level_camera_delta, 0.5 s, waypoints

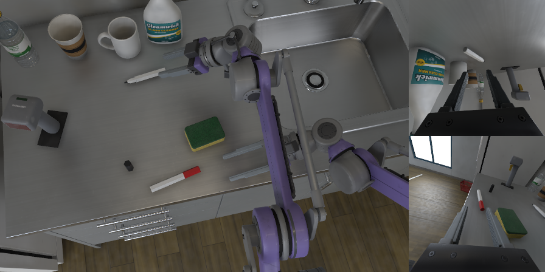R 84 881 255, -92 32 -23, -29 -15 94, 44. L -85 855 526, -78 61 15, -17 2 -98, 45. Camera 945, 2 93 36, 100 -2 0

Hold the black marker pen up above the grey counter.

R531495506504500506500 L490523508500500501500
